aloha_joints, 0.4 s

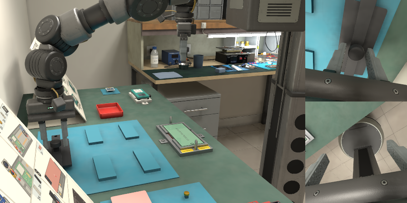R joints 104 -6 -104 129 -69 1 -137, 313 -10 209, 0 0 -100, 0 -100 0, 110. L joints 81 19 -137 30 -52 35 -130, 658 414 43, 0 0 -100, 93 37 0, 38. Torso joints 814. Camera 363 1089 390, 5 -95 -32, -100 -6 0
[1.409, 0.332, -2.383, 0.528, -0.899, 0.616, -2.276, 0.34, 1.810, -0.100, -1.824, 2.243, -1.208, 0.019, -2.397, 1.00, 0.814]

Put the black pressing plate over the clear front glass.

[1.394, 0.322, -2.395, 0.503, -0.885, 0.629, -2.271, 0.34, 1.810, -0.099, -1.824, 2.243, -1.208, 0.018, -2.397, 1.00, 0.814]
